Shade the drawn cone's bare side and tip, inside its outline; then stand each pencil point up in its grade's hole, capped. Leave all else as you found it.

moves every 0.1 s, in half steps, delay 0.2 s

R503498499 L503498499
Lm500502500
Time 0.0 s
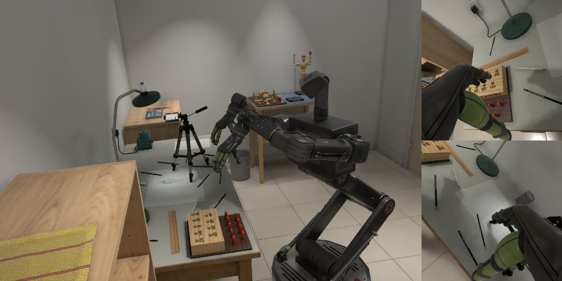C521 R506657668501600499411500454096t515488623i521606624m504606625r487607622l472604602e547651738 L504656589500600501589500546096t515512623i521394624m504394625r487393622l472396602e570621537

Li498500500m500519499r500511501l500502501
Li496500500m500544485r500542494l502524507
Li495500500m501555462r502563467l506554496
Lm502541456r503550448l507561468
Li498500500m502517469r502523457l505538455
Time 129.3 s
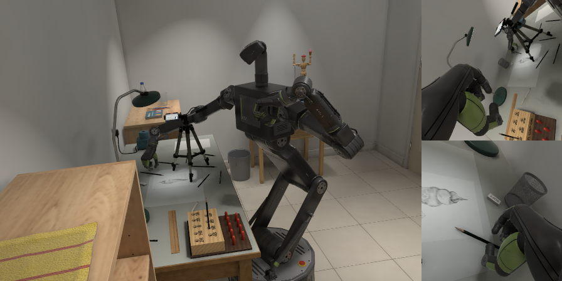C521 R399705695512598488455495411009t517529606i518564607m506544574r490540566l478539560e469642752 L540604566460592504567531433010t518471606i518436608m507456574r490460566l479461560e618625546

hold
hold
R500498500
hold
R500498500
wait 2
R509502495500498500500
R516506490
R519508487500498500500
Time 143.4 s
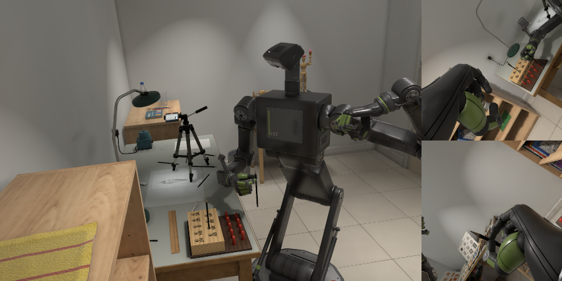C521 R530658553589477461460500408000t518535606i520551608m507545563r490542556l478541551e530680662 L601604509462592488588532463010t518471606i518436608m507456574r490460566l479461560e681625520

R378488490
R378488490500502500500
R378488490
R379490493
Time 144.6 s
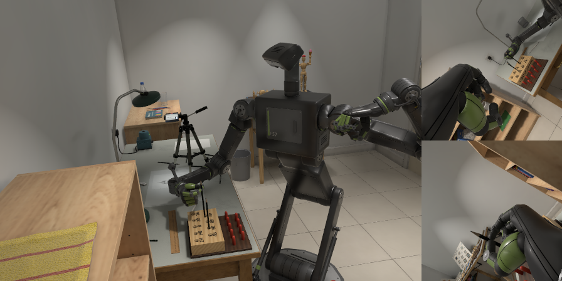C521 R480662545589477462461500408000t518535606i520551608m507545563r490542556l478541551e497677640 L601604508462592488588532463010t518471606i518436608m507456574r490460566l479461560e681625520

hold
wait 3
R501498503
hold
hold
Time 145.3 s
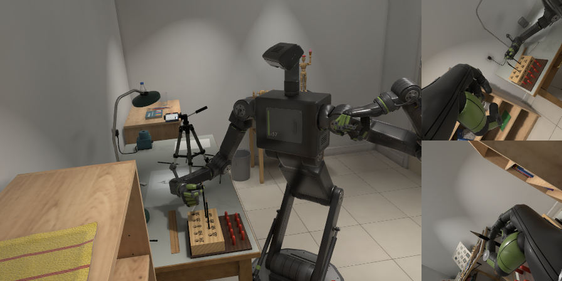C521 R480663545589477462461500408000t518535606i520551608m507545563r490542556l478541551e498677641 L601604509462592488588532463010t518471606i518436608m507456574r490460566l479461560e681625520

R499500502
hold
L494494504491504500500
L484488510476512499500
L475488515460520501500
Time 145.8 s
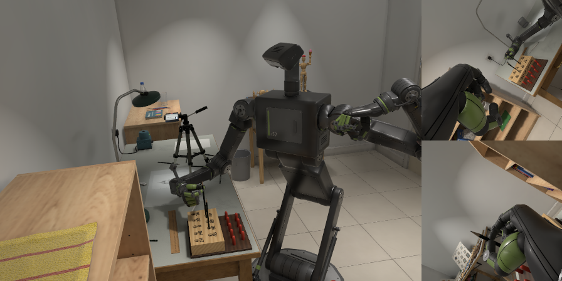C521 R480663545589477462461500408000t518535606i520551608m507545563r490542556l478541551e498677641 L601604509462591486587531462010t518471606i518436608m507456574r490460566l479461560e681625520

L470496517449526504500
L446498510449534504500
L411492497458544500500
L390486489469546494500
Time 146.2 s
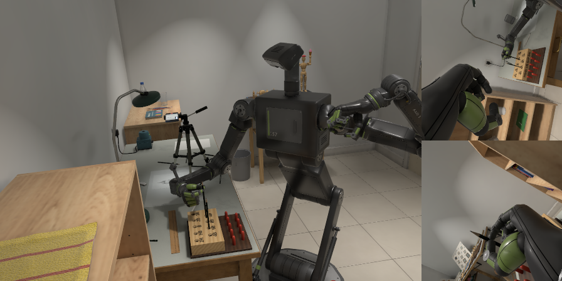C521 R480663545589477462461500408000t518535606i520551608m507545563r490542556l478541551e498677641 L593602510455582464577515437010t518471606i518436608m507456574r490460566l479461560e680619517

L392484486478540491500
L409484487484532492500
L429486490489524495500e450404480
L455490496495516497500
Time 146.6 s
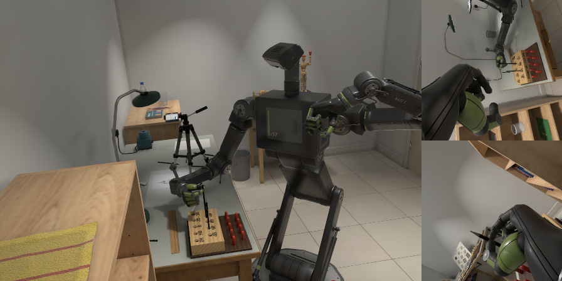C521 R480663545589477462461500408000t518535606i520551608m507545563r490542556l478541551e498677641 L570599508449578464554497416010t518471606i518436608m507456574r490460566l479461560e674586512

L480494499
L497496501499502502500
hold
hold
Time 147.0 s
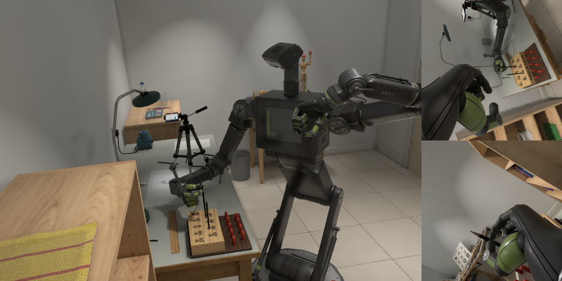C521 R480663545589477462461500408000t518535606i520551608m507545563r490542556l478541551e498677641 L564598507447578466548494413010t518471606i518436608m507456574r490460566l479461560e669579510

hold
hold
L501498503
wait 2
L501498503
hold
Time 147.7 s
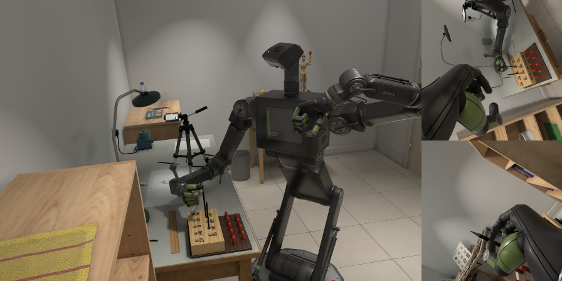C521 R480663545589477462461500408000t518535606i520551608m507545563r490542556l478541551e498677641 L564598507447577466548494413010t518471606i518436608m507456574r490460566l479461560e669579510

L501498503499502502500
L497498505491514509500
Rt501511495i503487490m500501499r500501499 L494498508485528517500
L487494509481542522500
L480492508474550525500
L485496508465550527500
